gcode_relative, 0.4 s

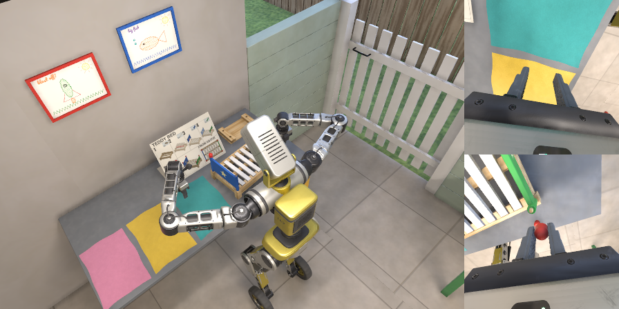R 334 -317 197, -1 0 -100, -11 -99 0, 22. L 426 310 221, -1 0 -100, -100 -1 1, 45. Base. Camera -561 641 1606, 55 -37 -75, -63 -78 -7

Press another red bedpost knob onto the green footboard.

T1 G91 G1 X26.7 Y8.7 Z10.3 A0.0 B0.0 C0.0 S0.0
